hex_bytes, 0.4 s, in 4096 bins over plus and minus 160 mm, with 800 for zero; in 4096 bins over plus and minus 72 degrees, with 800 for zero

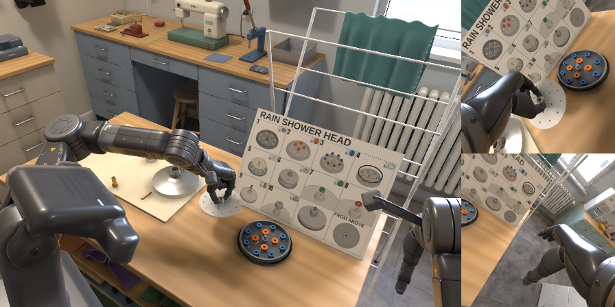R 330 494 373, 0 100 0, 55 0 84, 96, tips 15 -12 123, 21 106 124, 4 106 125, -13 107 122, -28 104 102. L -5 645 687, -1 100 0, -83 -1 -56, 5, tips 15 -32 124, 15 -61 125, 7 -44 66, -10 -42 59, -22 -41 53. Base. Camera 748, 2 58 81, 100 -3 0

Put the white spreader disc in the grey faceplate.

7F47F9801800800800000800800800800800800800800800800800800800800800CAD5B184880A8018AAFFF80B7D07F380582D7F88017F47E48027F37E77F57F27E5800800800
